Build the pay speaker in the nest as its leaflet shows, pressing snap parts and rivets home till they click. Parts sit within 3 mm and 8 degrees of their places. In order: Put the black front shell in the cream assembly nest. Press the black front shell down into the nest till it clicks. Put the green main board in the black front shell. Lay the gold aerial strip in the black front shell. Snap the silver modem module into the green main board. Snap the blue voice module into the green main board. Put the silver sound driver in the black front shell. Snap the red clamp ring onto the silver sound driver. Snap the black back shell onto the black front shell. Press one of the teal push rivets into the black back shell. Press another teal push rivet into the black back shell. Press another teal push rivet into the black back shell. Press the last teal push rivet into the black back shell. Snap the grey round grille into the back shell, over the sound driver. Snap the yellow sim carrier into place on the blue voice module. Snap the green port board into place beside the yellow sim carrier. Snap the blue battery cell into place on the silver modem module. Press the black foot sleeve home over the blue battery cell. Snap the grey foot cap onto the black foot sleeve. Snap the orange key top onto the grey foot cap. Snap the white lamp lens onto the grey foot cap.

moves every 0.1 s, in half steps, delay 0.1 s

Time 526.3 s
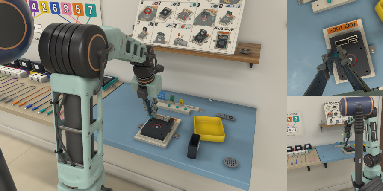C529 R508627447514594530590500457010e470532347

hold
R502502501502502501500
R503506499
R501510498
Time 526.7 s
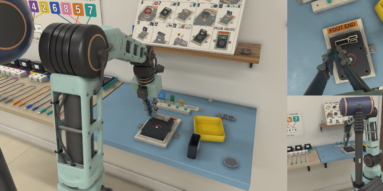C529 R508627447514594530590501457010e470532347

R500510500
R500510500
R500512500
R500514500
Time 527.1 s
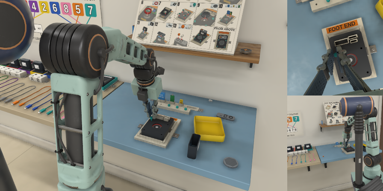C529 R508629447514594531590501456010e470532348

R500510500
R500508500
R500510500
R500514500
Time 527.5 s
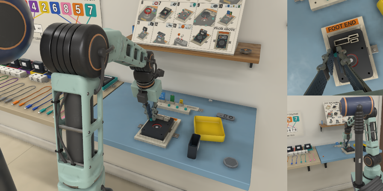C529 R508631447514594531590501456010e470532348

R502518501
R502522501
R502524501
R502502501
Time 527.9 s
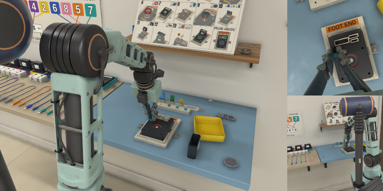C529 R508631447514594531590501457010e470532348

hold
hold
hold
hold
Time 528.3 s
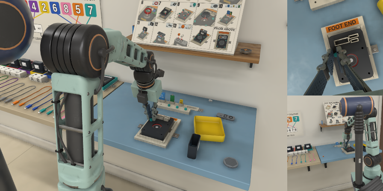C529 R508631447514594531590501456010e470532348

hold
R502502501500500500510
hold
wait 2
R501494503
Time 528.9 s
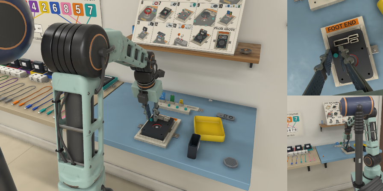C529 R508631447514594531590501456020e470532349

R505480510
R515472526
R531480552
R545492574498500499500
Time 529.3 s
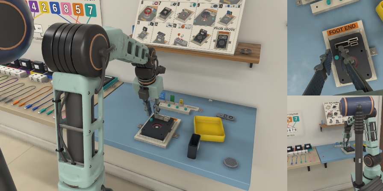C529 R509628450514594531590501456020e470533350

R553498589
R555504594
R554512592
R546516576501500498500
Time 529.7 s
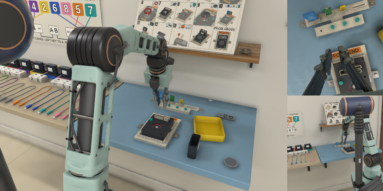C529 R520627468514595529590500456020e476539369

R535520558
R523518539
R511510518
hold
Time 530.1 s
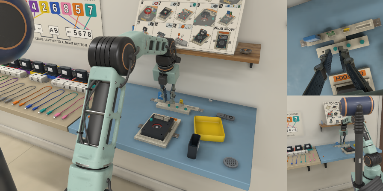C529 R529631481514595528590500456020e481547383

hold
hold
R503508505
R504516508500498500500
